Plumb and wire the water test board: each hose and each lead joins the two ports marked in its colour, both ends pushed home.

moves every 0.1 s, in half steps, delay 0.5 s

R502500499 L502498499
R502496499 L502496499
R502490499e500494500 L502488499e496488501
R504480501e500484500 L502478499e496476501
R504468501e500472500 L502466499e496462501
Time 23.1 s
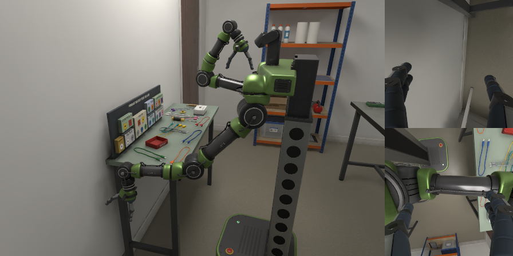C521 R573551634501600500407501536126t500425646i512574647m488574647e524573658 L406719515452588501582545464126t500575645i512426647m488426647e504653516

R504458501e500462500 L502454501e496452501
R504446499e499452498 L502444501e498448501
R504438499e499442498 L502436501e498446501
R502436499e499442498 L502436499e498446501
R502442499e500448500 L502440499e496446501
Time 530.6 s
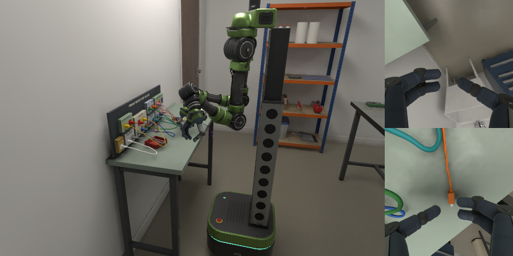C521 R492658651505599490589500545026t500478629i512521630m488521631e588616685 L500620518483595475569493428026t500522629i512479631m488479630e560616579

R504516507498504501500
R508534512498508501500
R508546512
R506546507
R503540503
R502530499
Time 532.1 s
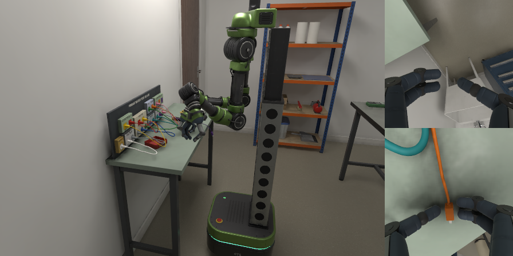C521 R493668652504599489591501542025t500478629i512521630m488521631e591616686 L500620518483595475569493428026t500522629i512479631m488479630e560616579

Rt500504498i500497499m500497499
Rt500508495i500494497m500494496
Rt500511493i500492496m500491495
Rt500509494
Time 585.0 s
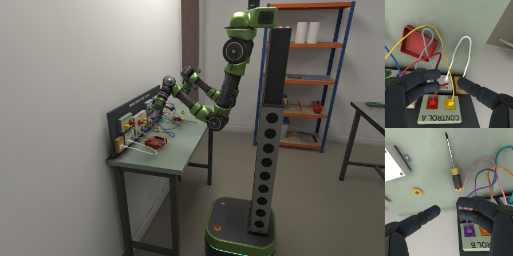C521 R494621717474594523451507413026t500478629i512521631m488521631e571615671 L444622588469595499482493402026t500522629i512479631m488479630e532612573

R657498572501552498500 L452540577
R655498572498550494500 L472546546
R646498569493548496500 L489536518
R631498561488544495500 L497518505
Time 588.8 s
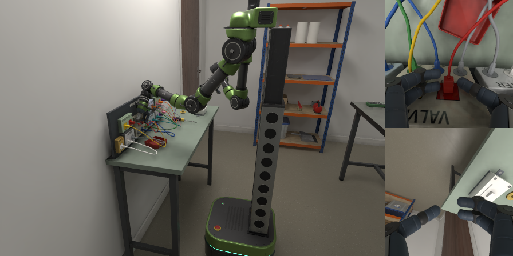C521 R562620750498596529404507472026t500478629i512521631m488521631e585616668 L422639623488599505469501405024t500521629i512480631m488480631e507596592

Lt500491493i500505496m500506495
Lt500485488i500510493m500512492
hold
Lt500485490i500511495m500514493
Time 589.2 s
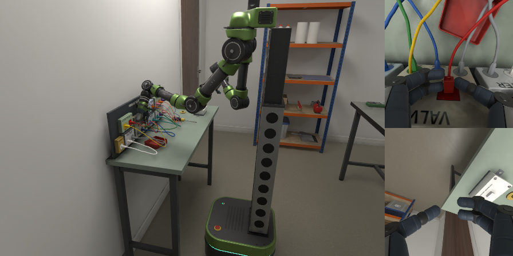C521 R562620751498596529404507472026t500478629i512521631m488521631e585616668 L422639623488599505469501405012t500515630i512487631m488486631e507596592

Lt500484490m500515493
Lt500486491i500510496m500514494
Lt500489494i500507497m500511495
Lt500490494i500506497m500510495
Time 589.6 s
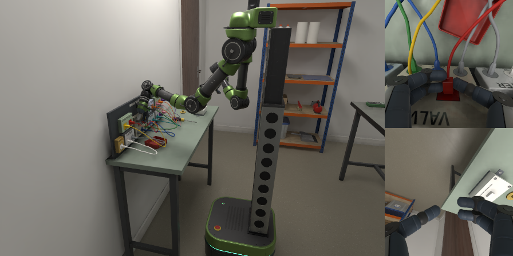C521 R562620751498596529404507472026t500478629i512521631m488521631e585616668 L422639623488599505469501405008t500513627i512489628m488486629e507596592

Lt500490494
Lt500490495i500506498m500509496
Lt500491495i500505498
hold
Lt500489494i500507497m500510495
L494498500t500486491i500509495m500513493
L485498500t500485490i500510495
L478496502t500484489i500511494m500515492
L475496506t500483487i500513493m500516491
L475494506t500481486i500514492m500518490
L476494505t500480485i500515491m500519489
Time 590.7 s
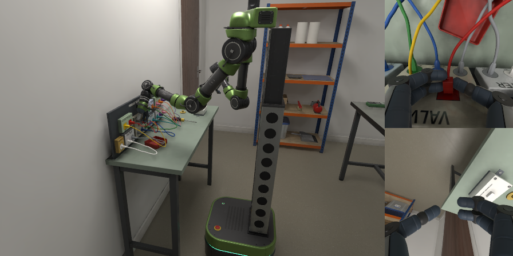C521 R562620750498596529404507472026t500478629i512521631m488521631e585616668 L422639623488599505469501405008t500513628i512490629m488486630e507596592

L488496502
L501498498
L505498496
L507498496
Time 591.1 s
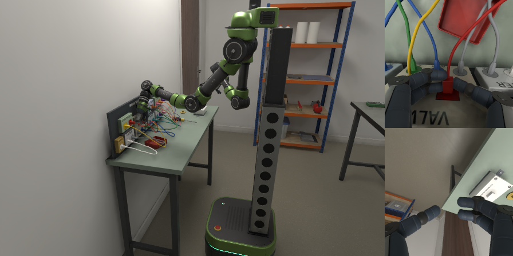C521 R563620750498596529404506472026t500478629i512521631m488521631e585616668 L421639623488599505469501405007t500512627i512489629m488486630e506595592

L503498497
L498498499
hold
hold
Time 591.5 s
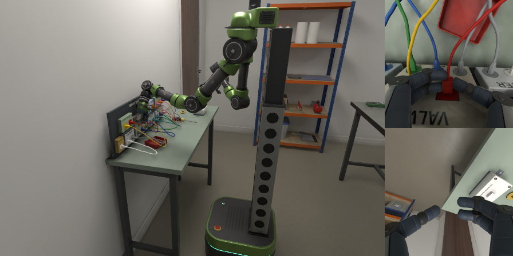C521 R562620750498596529404507472026t500478629i512521631m488521631e584616668 L421639623487599505469501405007t500512627i512490629m488486630e507596591

hold
hold
Lt500481485
L500500500t500487491i500509495m500513493
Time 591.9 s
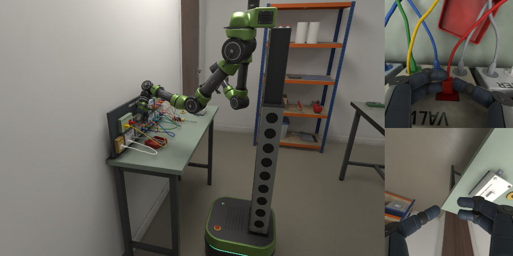C521 R562620751498596529404507472026t500478629i512521631m488521631e584616668 L422639622487599505469501405007t500512627i512490629m488486630e507596591

Lt500500499i500498500m500502498
Lt500509502i500490502m500494500
L501498498t500510503i500489502m500493501
L503492497t500510503i500489502m500493501
L510472491t500504501i500495501m500496501
L520448482501500502500i500499500m500499500
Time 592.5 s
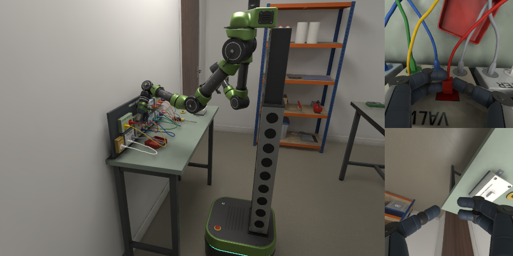C521 R562620750498596529404507472026t500478629i512521631m488521631e584616668 L422639623487599505469501405008t500513627i512489629m488486630e507596592

L535430458500498506500i500501500
L550424429501496510500t500499500
L567432396501492516500
L581446373501490523500
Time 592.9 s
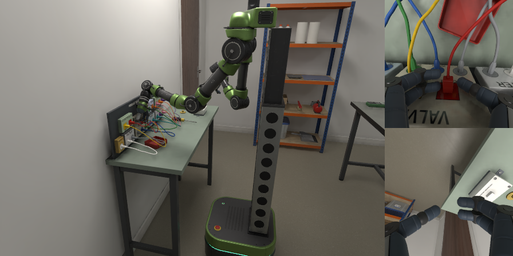C521 R562621751498596529404507472026t500478629i512521631m488521631e585616668 L422638622488599505469501405028t500523630i512478631m488479631e507596591

L592466355497484526500
L597482343497476524500
L599492337494468521500
L599498337495464518500
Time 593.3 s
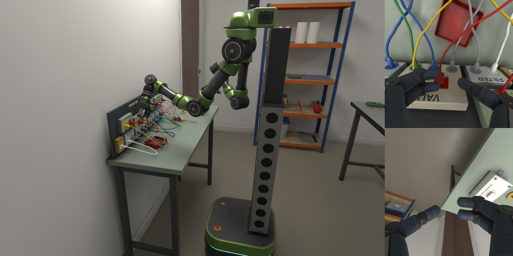C521 R562621751498596529404507472026t500478629i512521631m488521631e585616668 L429626612482598505471500404026t500522630i512479631m488479631e514602586

L599500337494460516500
L599502337493456512500
L599502337493452511500
L599502337493450506500
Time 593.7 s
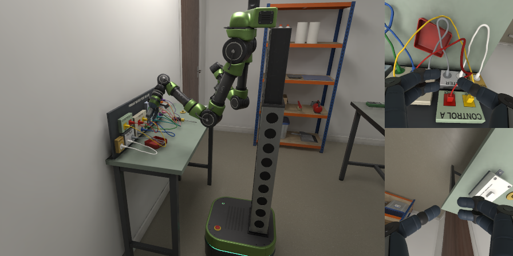C521 R562620750498596529404507472026t500478629i512521631m488521631e584616668 L444621587467594501483495402026t500522630i512479631m488479631e533613572

L597500337495448504500
L597500337496446499500
L595500338499444496500
L595500338502444491500
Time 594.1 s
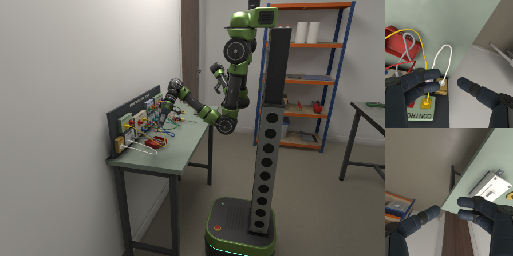C521 R562620750498596529404507472026t500478629i512521631m488521631e584616668 L459621562461591491505492400026t500522630i512479631m488479631e548616564

L591498345505448490500
L585496358507452488500
L567496384511460488500
L549496414514466490500
